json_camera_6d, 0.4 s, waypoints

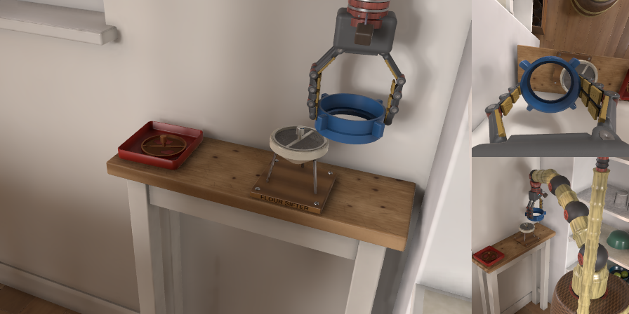R 202 -74 857, -3 86 50, -98 -13 17, 114. Camera 538, 3 -86 -50
{"arm": {"position": [0.202, -0.074, 0.857], "rotation": [-0.216, 0.485, -0.847, -0.976, -0.132, 0.173], "gripper": 0.114}}

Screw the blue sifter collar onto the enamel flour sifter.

{"arm": {"position": [0.162, -0.083, 0.869], "rotation": [0.578, 0.424, -0.697, -0.816, 0.270, -0.512], "gripper": 0.100}}
